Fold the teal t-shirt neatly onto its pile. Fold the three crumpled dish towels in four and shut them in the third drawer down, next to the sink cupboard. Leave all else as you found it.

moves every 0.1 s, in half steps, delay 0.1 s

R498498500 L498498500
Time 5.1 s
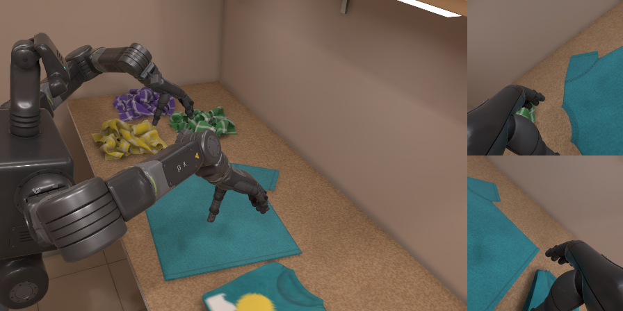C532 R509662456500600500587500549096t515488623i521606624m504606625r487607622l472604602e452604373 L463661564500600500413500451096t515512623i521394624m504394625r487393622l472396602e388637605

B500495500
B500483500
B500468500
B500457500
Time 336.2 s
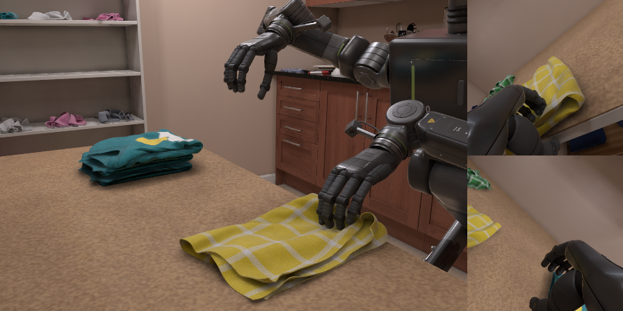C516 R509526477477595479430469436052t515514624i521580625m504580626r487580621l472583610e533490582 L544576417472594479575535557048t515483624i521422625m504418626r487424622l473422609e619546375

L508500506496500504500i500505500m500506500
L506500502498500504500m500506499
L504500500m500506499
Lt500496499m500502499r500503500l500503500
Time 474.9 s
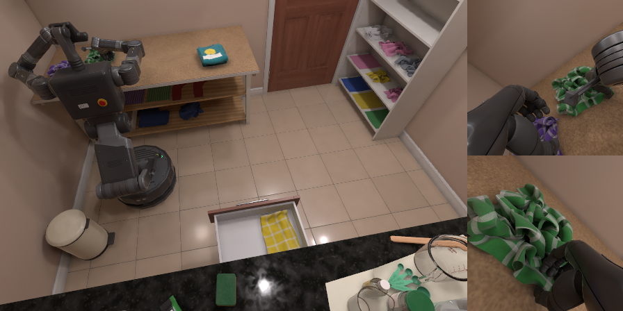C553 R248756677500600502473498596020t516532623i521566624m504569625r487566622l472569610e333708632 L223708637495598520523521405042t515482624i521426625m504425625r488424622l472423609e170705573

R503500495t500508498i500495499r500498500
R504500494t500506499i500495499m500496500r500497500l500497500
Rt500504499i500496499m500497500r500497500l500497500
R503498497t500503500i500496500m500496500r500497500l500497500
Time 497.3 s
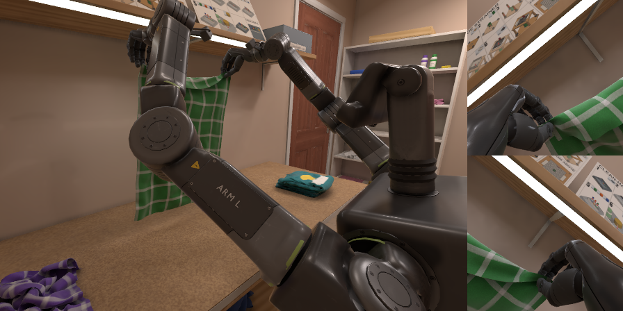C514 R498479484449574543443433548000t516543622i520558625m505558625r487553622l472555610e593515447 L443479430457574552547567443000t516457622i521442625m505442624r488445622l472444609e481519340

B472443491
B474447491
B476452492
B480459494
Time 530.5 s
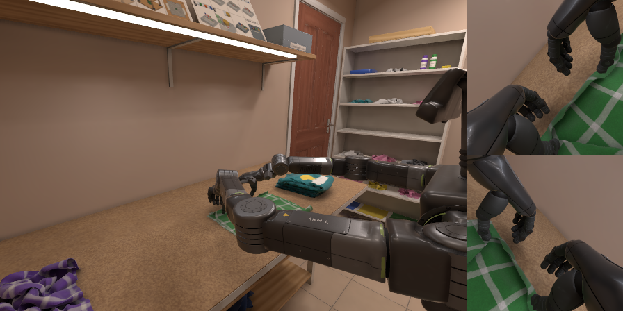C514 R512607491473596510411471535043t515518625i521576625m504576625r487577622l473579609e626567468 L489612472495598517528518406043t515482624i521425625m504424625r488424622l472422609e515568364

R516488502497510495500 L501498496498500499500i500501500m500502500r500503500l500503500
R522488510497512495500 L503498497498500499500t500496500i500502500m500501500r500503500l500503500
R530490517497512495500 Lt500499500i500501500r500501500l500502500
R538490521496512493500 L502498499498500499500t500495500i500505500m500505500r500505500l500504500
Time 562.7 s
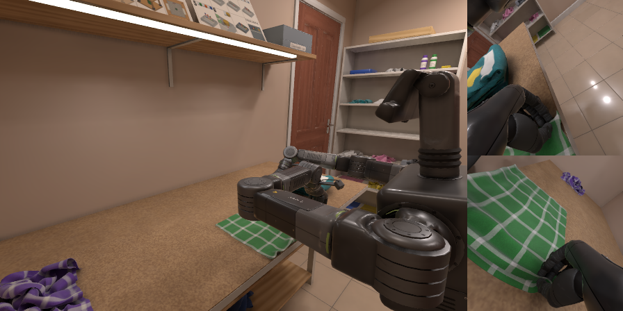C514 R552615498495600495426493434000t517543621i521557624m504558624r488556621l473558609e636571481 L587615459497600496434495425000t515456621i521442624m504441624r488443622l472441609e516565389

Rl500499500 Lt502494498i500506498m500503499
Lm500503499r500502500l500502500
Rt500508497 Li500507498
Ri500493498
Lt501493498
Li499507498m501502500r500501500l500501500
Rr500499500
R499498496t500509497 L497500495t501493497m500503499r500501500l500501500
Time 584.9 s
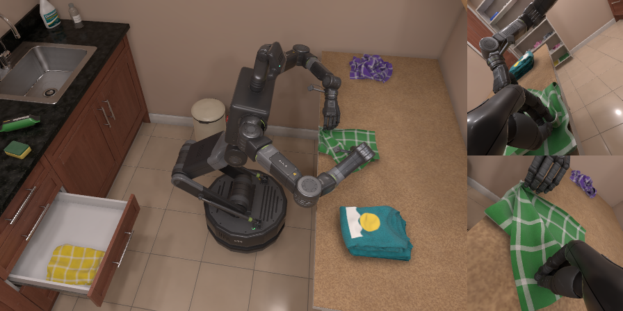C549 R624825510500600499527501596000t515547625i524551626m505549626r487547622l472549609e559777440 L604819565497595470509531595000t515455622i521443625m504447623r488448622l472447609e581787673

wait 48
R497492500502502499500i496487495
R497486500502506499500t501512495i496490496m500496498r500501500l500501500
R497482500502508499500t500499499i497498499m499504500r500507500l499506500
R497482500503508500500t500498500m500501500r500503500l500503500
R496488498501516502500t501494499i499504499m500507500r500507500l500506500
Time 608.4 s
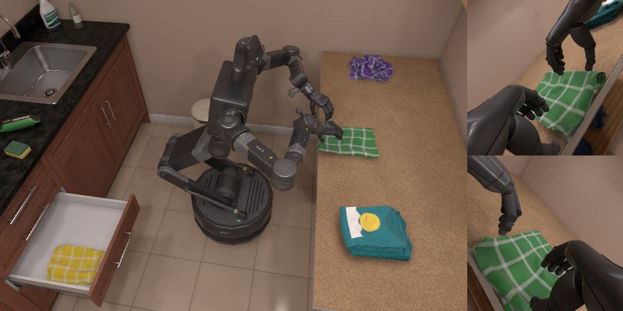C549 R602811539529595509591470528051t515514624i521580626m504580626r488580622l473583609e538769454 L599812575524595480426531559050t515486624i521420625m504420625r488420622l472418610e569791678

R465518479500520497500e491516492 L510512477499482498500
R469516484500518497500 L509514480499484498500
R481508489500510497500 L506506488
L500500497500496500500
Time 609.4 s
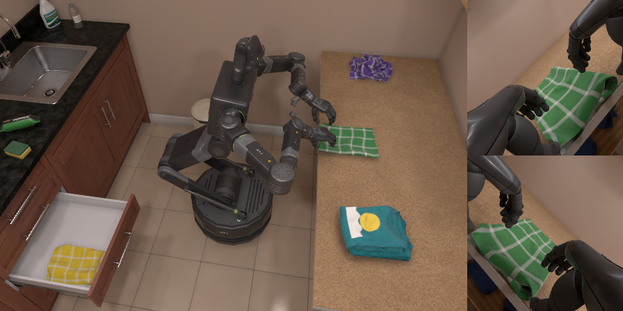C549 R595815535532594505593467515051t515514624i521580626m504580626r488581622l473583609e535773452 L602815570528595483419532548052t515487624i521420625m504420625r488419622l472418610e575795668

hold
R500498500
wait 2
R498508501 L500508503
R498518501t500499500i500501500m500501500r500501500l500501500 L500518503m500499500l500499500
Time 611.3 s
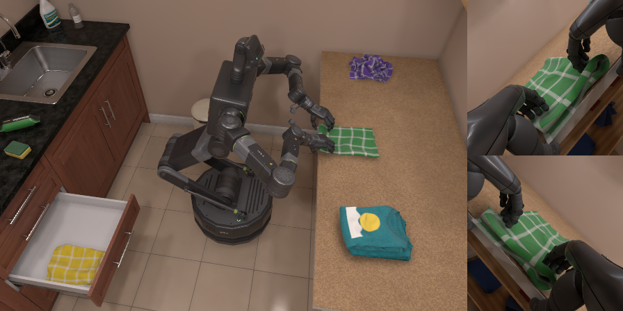C549 R596828536533594505593466515053t515513624i521581626m504581625r487583622l473584609e536780453 L602828571529594483419533548053t515487624i521419625m504419625r487418622l472417609e570802670

R492504503502500496500t500502500m500498500r500498500l500499500 L493504501499500496500t500497500m500502500r500502500l500501500
R490504503502500493500t500502500i500498500m500499500r500493500l500496500 L490504500498500494500t500499500m500501500r500504500l500504500
R490502503502500493500t500508499i500494499m501497500r500493500 L489502499496500495500t501492499i499505499m500504500r500503500
R488502504501500494500t500504500i500495500m501495500r500495500 L487500500496502495500t501484498i499510499m500506500
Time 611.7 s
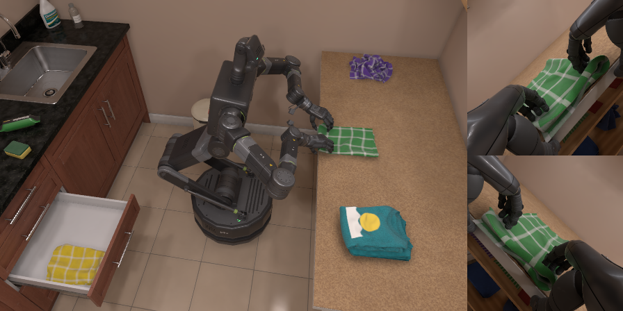C549 R595828536538592506591462515049t515516624i521579626m504581625r487580622l473579609e535782453 L602828571533593481420538547050t515484624i521420625m504418625r488423622l472421610e569803671

R488500504501500494500t500504500i500495500m500495500r500503500l500496500 L487500500495502494500t501484497i500510499m500507499r500502500l500502500e495502507
R488500504502500493500t500502500i500495500m500495500r500505500 L490500500497500492500t499502501i500502500m500503500r500504500l500504500e495504504
R490500503501500492500t500503500i500494500m500495500l500496500 L490500500498500494500t499508502i500503501m500507501r500506500
R491500502501500492500t500503500i500494500m500495500l500496500 L489500499495500494500i500503501m500504501l500504500
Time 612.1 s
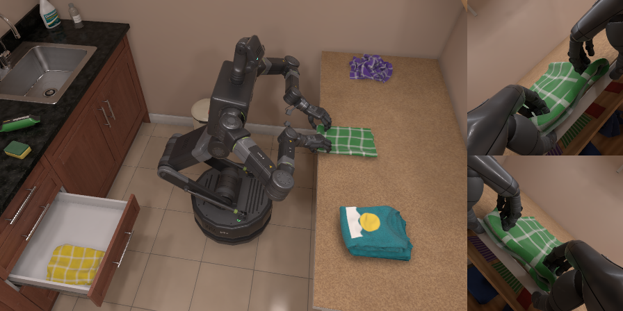C549 R594828537543590507589457514038t515522624i521574626m504577626r487580622l473574609e534785453 L600828571537590478423543546034t515474623i521427625m504423625r488427622l472425609e568804672

R490500503502500493500t500503500i500494500m500494500l500496500 L489500499495500494500i500504500m500507500r500505500l500505500
R490500503501500494500t500503500i500493499l500496500 L490500500498500494500i500506500m500507499
R490500503501500494500t500503500i500493499m500494499l500495500 L490500500498500494500i500507500r500505500l500505500
R490500503501500494500t500503500i500493499m500494499 L488500501496500495500i500506500m500507499
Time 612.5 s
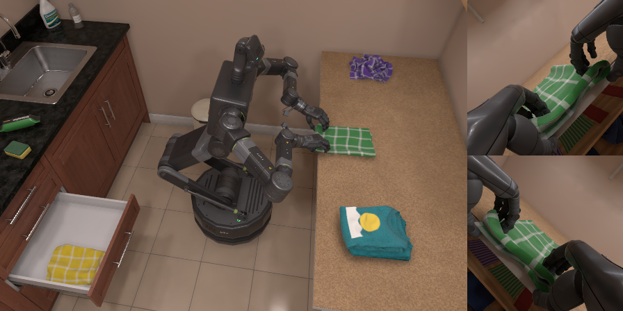C549 R593828537547588508587452514031t515525624i521570626m504573626r487581622l473570609e533787453 L599828571541588476425548545036t515479625i521430626m504427626r488433622l472430610e566806672

R490498503501500494500t500503500i500494500m500494500l500495500 L488500501498500497500i500508500r500505500l500505500
R490498503501500494500t500503500i500495500m500495500 L488500501498500497500i500506499m501506500
R490500503501500494500t499503500i500495500m500494500 L490500500496500495500m501506500
Rt499503500m500493499 L493500501m500506500
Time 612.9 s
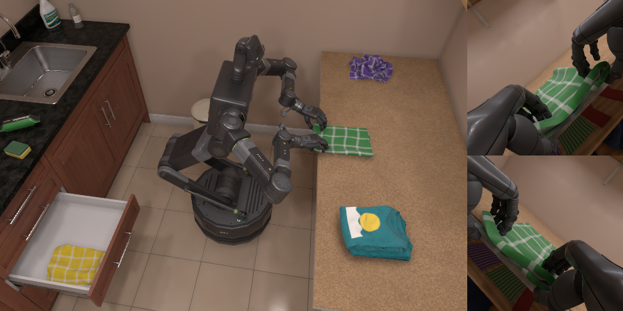C549 R591827538552585508584447514022t516529624i521565626m504567626r487581622l473564609e533789453 L597827571545585473427552543030t515479625i521436626m504433626r488438622l472436610e565808673

R496500501t500503500 Lt501493499i500505499m500502499r500503500l500504500
Rt501506498i500493498m500496498r500499500l500496500 Lt501485497i500509498m500504498r500504500
Rt501514496i500489497m500494498r500498500l500495500 Lt502478495i500512497m500507497l500504500
Rt502517494i499487496m501493497r500497500 Lt501481495i500513496m500507498r500503499
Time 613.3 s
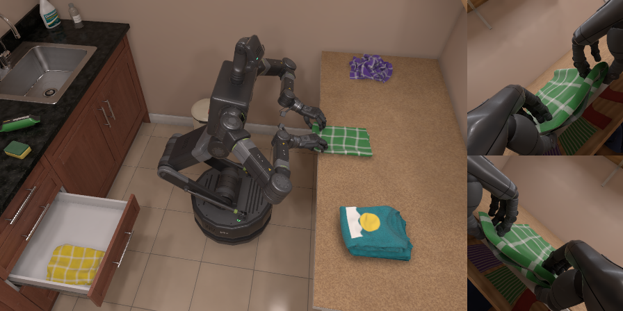C549 R591827538553584508583446513014t515534623i521562626m504564626r487581622l472561610e532790453 L597827570546584472427554543017t516469623i521440625m504435625r488441622l472440610e564809673

Lt501487496i499513496m500506498r500503499l500503500
Rt500507497r500497499l500499500 L496504501i499513496m500505499r500504500l500503500
Rt500504499i500491497m500496499 Lt500493498l500503500
Rt500502499r500498500 Lt500495499i500511497r500503500l500503500
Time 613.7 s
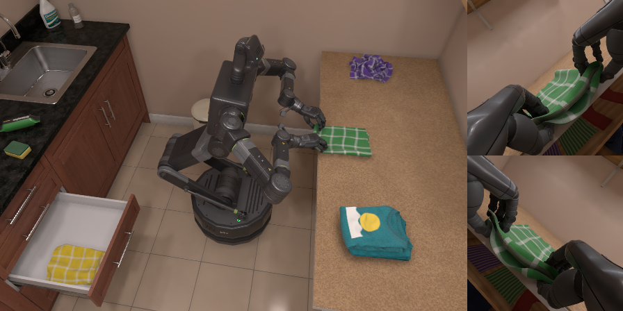C549 R591827539553584509583446513004t516542621i520560625m504562625r487577621l473558609e532790453 L597826570546584472428554543005t516461621i521442625m504440624r487445622l472443610e564809673

Ri500492497l500499500 Lt500496499m501504499r500504500l500503500
Rt500502499i500493498 Lt500499500i499509498
Rt500501500r500499500 Lt499500500i499508498m500503500l501502500
Rm500497499 Lt499501500i499507498r500503499
Rt499501500i500494499r500499500 Lt499501500r500504499
Rt499501500i500495499m500498500 Lt499502501i500506499m500501500l500501500
Rt499500500 Li500505499r501503499
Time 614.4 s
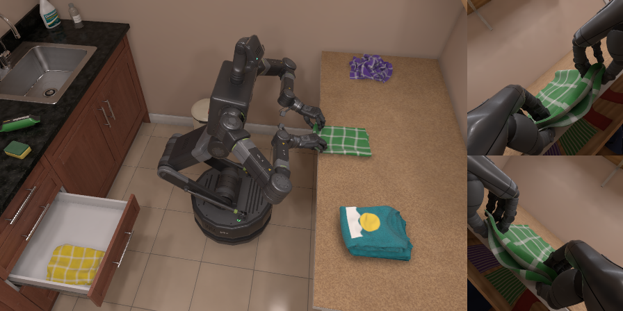C549 R591827538553584509583446513006t516539622i521559625m504562625r487575621l473557609e532790453 L596826570546584472428554543007t516465623i521444626m504443625r487447623l473448610e564809673

Rt499499501i499496499l500499500 Lt500501501
Rt499498501 Lr501504499l500501500
Rt500498500i500497499 Lt500499500m500502500
Rt500499500l500499500 Li500505499
Rt500499500
Ll500501500
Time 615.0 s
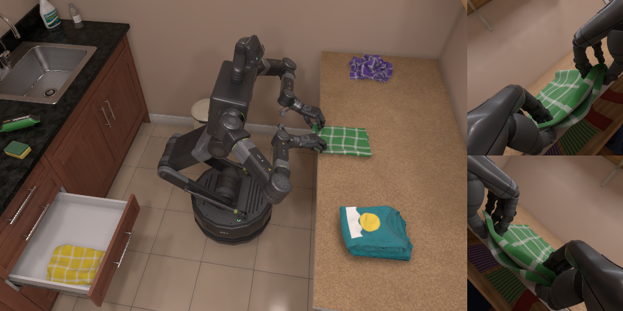C549 R590827538553584509583446513010t515535624i521559626m504562625r487575621l473556609e532790453 L596826570547584472428554543009t516468624i521445627m504443625r487448623l473449610e564809673

R498502501t500505499i500494498m500496499r500499500 Li500504499m500501500r500502498l500499500
Rt501511497i499491498m500495499 L497506500t499497500i500501499r500499498l499496500
R496500501t502517494i499488496m500493498r500498500 L496506501t499495500i500499499r500494499l501495499
R494500502t501516494i499488496r500498500 L494504499t500498500i500501499m500502500r501499500l500497500
R496500501i499487495m500493497r500498500l500499500 L494502499t500493500i500504499m500501500r501505500l500505500
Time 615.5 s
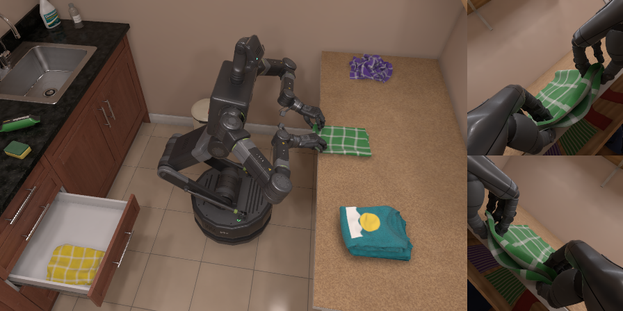C549 R590826539553584509583446513003t516541622i521558626m504560625r487573621l473555609e533790453 L596826570546584472428554543008t515466625i521443627m504442626r487447621l473446609e564809673

R496500501r500498500 L496500498i500504499r500506500l499504500
R496500501r500498500 Lt500493500r500506500l500505500
Rt501513494m501494498r500498500 Lt500492499r500504499
Ri500487495r500498500 Lt500492499
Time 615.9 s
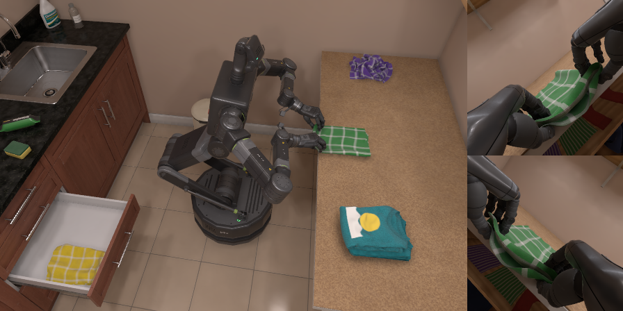C549 R590826539553584508583446513002t516541622i520558626m503559625r487571621l473555609e533790453 L596826570546584473427554543004t515462625i522443627m504442626r487450623l472450609e565809673

Rr500498500 Lt501491497i499507498m500503499r501501499l500499500
Rr500498500 Lt501483494i499512496m501506498
Rr500498500 Lt502476490i498517494m501508497
Rr500498500 Lt502475490r500502499
Rr500498500
R498500501r500498500 Lm500507497
R504490499500500503500r500498500 L506492501502500503500
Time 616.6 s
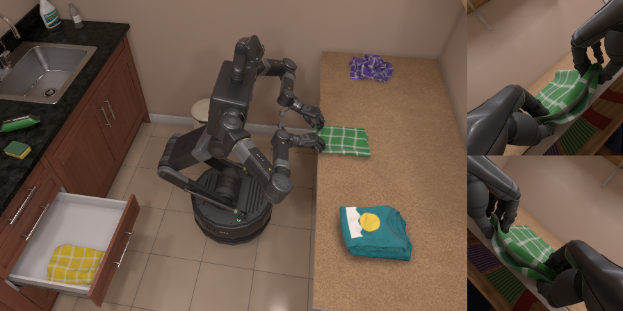C549 R590826539553584508583446513002t516541622i521557626m504559625r488567621l473554609e533790453 L596826570546584472427554543001t515460625i520443627m504444626r487450622l472450610e565809673

R515474496499500506500r500498500e509468498 L514478499504500505500l500501500
R523464494499500506500r500498500l500499500 L523464497504500505500i500517494
R526460495498500507500r500498499 L526460497504500505500
R528458493499500508500 L529458495505500506500m501508497r500501500e527460492
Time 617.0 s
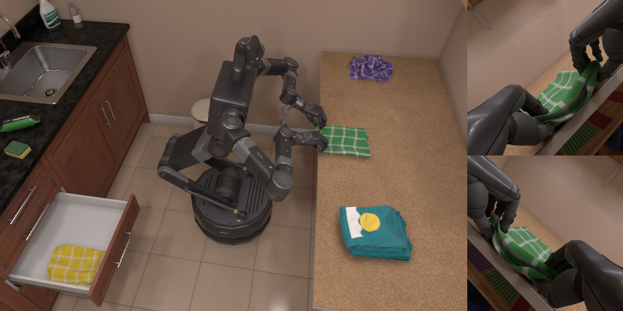C549 R592823538551586508585449514001t516542622i521557625m504558625r488564621l473554609e534785453 L598823570544586474426551544001t515459625i520444627m504444626r487451622l472450610e568805671

R531454494501498507500m500495498r500499500 L531456494503502508500t502475489e527456492
R535452493499498506500 L533450494502502506500
R538450493498498507500t501514495 L539450495505502506500m500508496
R542446492499496508500r500499500 L543446494505502506500
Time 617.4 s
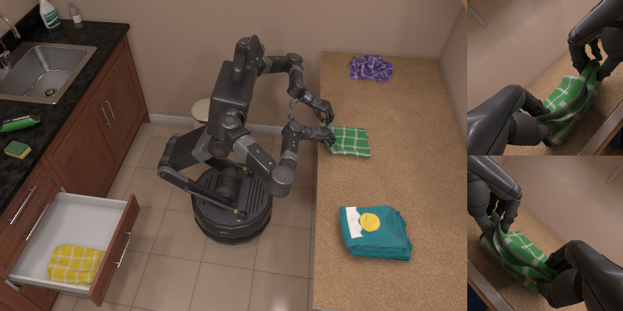C549 R599814537546589508587454515001t516542622i521557625m504558625r488562621l473554609e536777452 L605814569539589476424546546001t516460625i523445627m505444626r487452622l472451610e573797669

R545446492497496510500e507450505 L544446491503504508500
R547442491497498510500i499486495r500499500e510448510 L545442490503504508500
R545438492499498508500m500494498r500499500l500499500e511452514 L547438491505504506500
R544438491499496508500t501514494 L544438491506504508500
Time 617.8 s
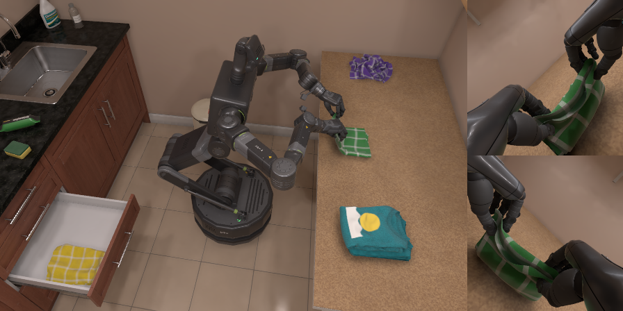C549 R610801535538592507590461518001t516542622i521557626m504558625r488561621l473553609e537766454 L616801567533592478423540550001t516460625i523445627m504444626r487452622l472451610e578788666

R542434492499496508500t501515494r500499500 L541434491506502508500
R536434494497496510500r500499500 L535434493506502508500
R531434494497496510500r500499500 L532436495506504508500
R528434496497496510500m501494497r500499500 L529436495506504508500
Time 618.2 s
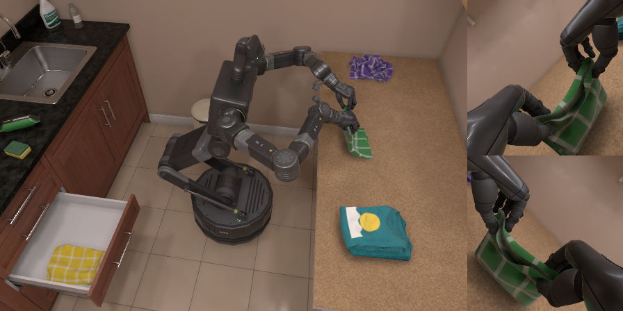C549 R619788533531595507593468521000t516541623i521557626m504557625r488560621l473553609e540757457 L625788565527595482422532553001t516460625i523445627m504444626r487452622l472451610e582778660

R525438496496496508500r500499500 L526438495506504508500
R525442496498496507500r500499500e514468524 L525442496505504506500
R522444495498496507500i499486495r500499500e511466524 L520444497505504506500e509458473
R518448496498498507500r500499500 L516448498505502506500e506460475
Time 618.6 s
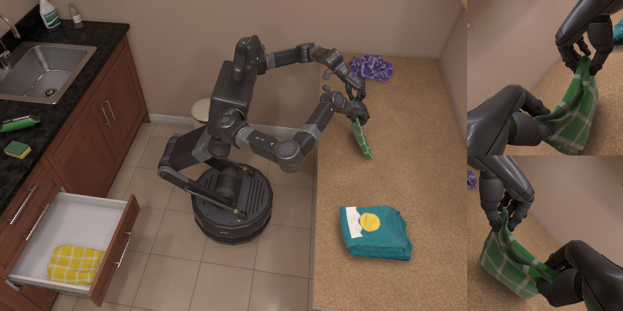C549 R625775532524597506594475524000t516541623i521557626m504557625r488559621l473553609e542750462 L631775564520597486422525557001t516460625i523445627m504444626r487452622l472451610e585770653

R513450497498498507500r500499500 L513448497504502505500e505464473
R512452499498498507500i500486495r500499500l500499500 L512452496504504505500e505468473
R512456499498498504500r500499500 L512458499504502505500
R507470499500498503500t501516494r500499500 L507470499
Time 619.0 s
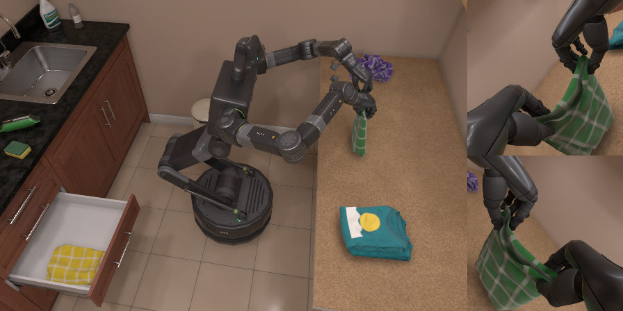C549 R629765531518598505595481526000t516541623i520556626m504557625r488558621l473552609e545744467 L634764563515598489422519560001t516460625i523445627m504444626r487452622l472451610e586761648

R500484500t501516493r500499500 L502484499500500500500
Ri499486494r500499500 L498496501
Rm500494497r500499500
Rr500499500
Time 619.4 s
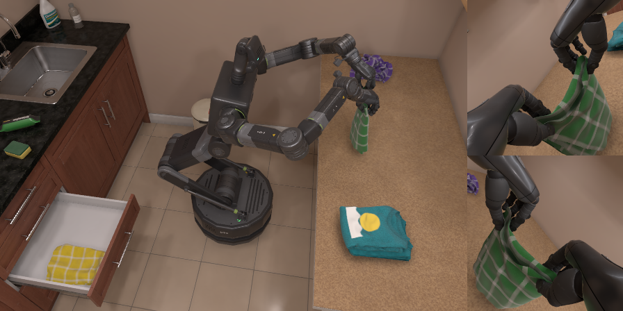C549 R630761531517598505595482527000t516541623i521556626m504557625r488557621l473552609e545743469 L635761563514598489422517560001t516460625i523445627m504444626r487452622l472451610e587759645

Rr500499500
Rr500498500
hold
hold
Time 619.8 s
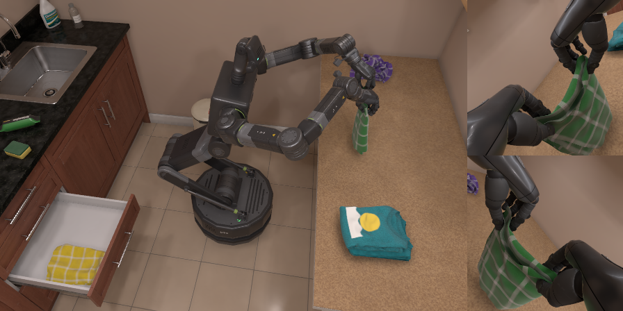C549 R630761531517598505595482527000t516541623i521556626m504557625r488556621l473552609e545743469 L635761563514598489422518560001t516460625i523445627m504444626r487452622l472451610e587759646

R497498500498500501500r500498499
hold
R498496501
hold
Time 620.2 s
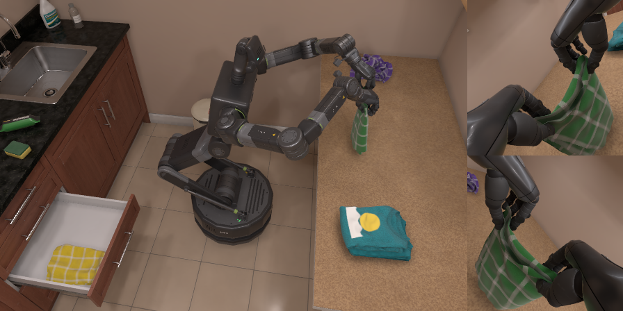C549 R630761531516599505595483527000t516541623i521556626m504557625r488554621l473552609e546742469 L635761563514598489422518560001t516460625i523445627m504444626r487452622l472451610e587759646

hold
hold
hold
B500500503
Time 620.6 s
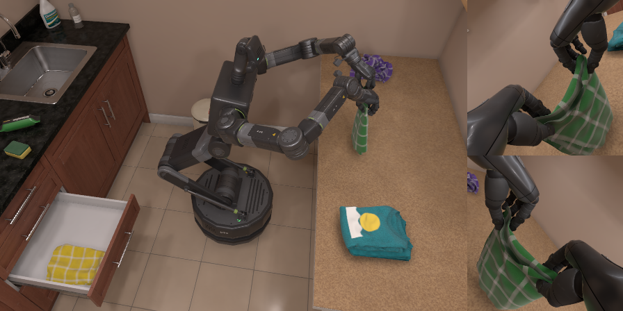C549 R630761531516599505595483527000t516541623i521556626m504557625r488554620l473552609e546742469 L635761563514598489422518560001t516460625i523445627m504444626r487452622l472451610e587759646

B500499511
B499498521
B499497531
B499497540
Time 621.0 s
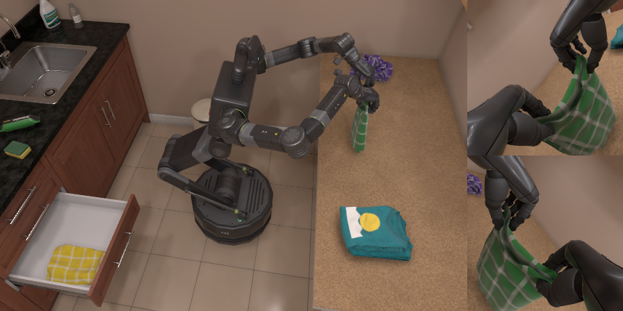C549 R631761535516599505594483530000t516541623i521556626m504557625r488554620l473552609e549742471 L636761567514598490420517558001t516460625i523445627m504444626r487452622l472451610e584759649

B499496549
B498495557
B498495563
B498494569
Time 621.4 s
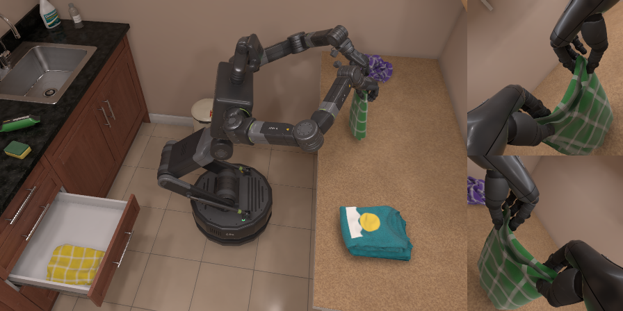C549 R634761555515599508588483543000t516541623i521556626m504557625r488554620l473552609e562742479 L634761587516598492413518546001t516460625i523445627m504444626r487452622l472451610e572759661

B498494573
B498493577
B498493579
B498493579
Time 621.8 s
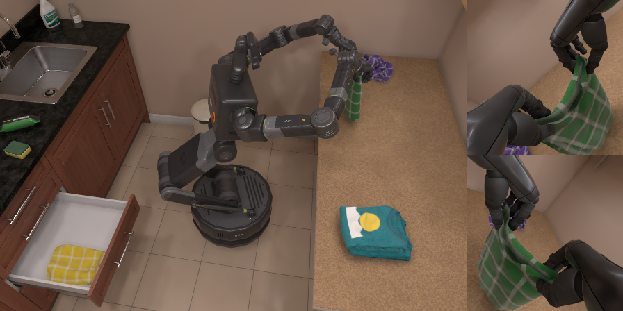C549 R633761587513599511577483562000t516541623i521556626m504557625r488554620l473552609e580742497 L627761618517598496405518525001t516460625i523445627m504444626r487452622l472451610e549759676

B498493581
R497498500 B498494577
B498494575
B498494570
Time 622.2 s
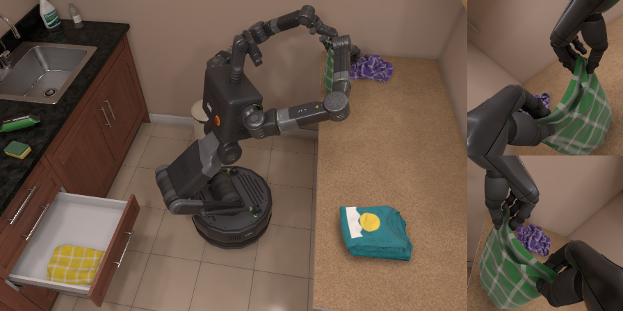C549 R625761620510599514559483579000t517541623i521556626m504557625r488554620l473552609e595742520 L611761649518598500402518502000t515460625i523445627m504444626r487452622l472451610e522759686

B498494565
B498495560
B499496551
B499496543
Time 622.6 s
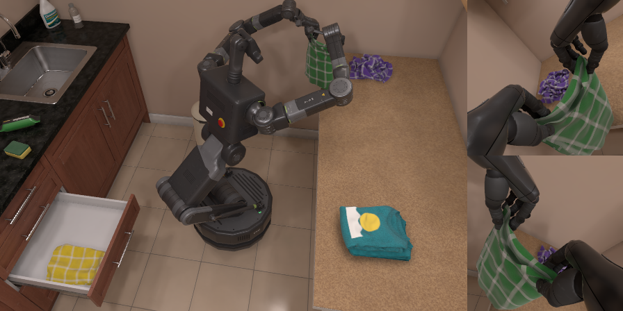C549 R612761645507599515542483589000t517541623i521556626m504557625r488553620l473552609e603742541 L592761671517598503403518482000t515460625i523445627m504444626r487452622l472451610e498759689

B499497534
B499498525
B500499515
B500500507
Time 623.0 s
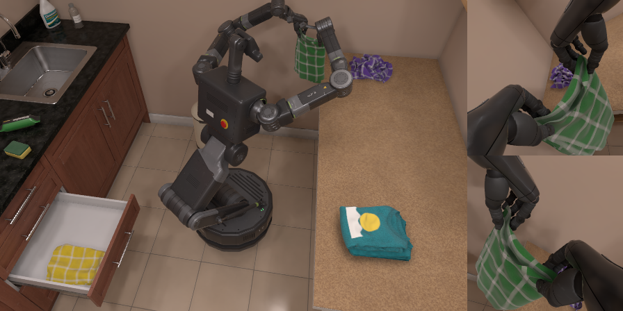C549 R603761658506599516533483593000t517541623i521556626m504557625r488553620l473552609e605742553 L581761681517598505406518471000t515460625i523445627m504444626r487452622l472451610e485759689

B498500505
B495500511
B492501521
B490501529
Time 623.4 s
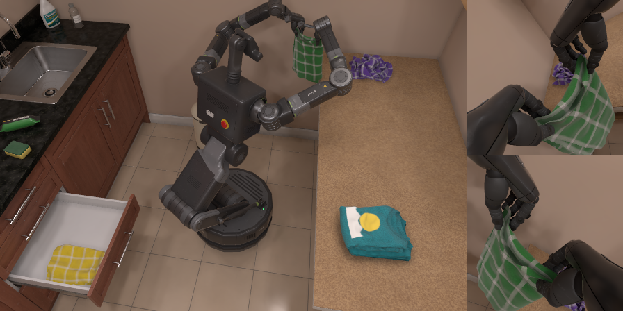C549 R600761661505599516530483594000t517541623i521556626m504557625r488553620l473552609e605742556 L577761683516598506407517469000t515460625i523445627m504444626r487452622l472451610e481759688

B487501537
B484501544
B482501551
B480501557
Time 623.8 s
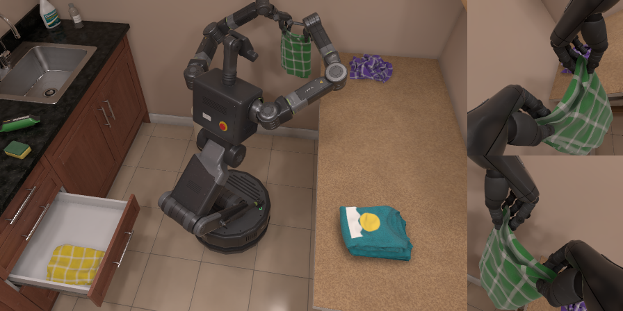C549 R584761669503599517520483597000t517541623i521556626m504557625r488553620l473552609e601742566 L559761689516598507411518459000t515460625i523445627m504444626r487452622l472451610e463759684

B477501563
B475501569
B474501572
B473501576
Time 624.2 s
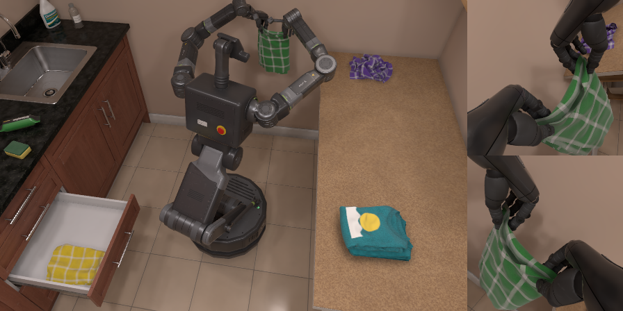C549 R560761679501599517504483598000t517541623i521556626m504557625r488553620l473552609e591742581 L532761694514598510418517445000t515460625i523445627m504444626r487452622l472451610e433759671

B472501579
B471501580
B470501582
B470500582
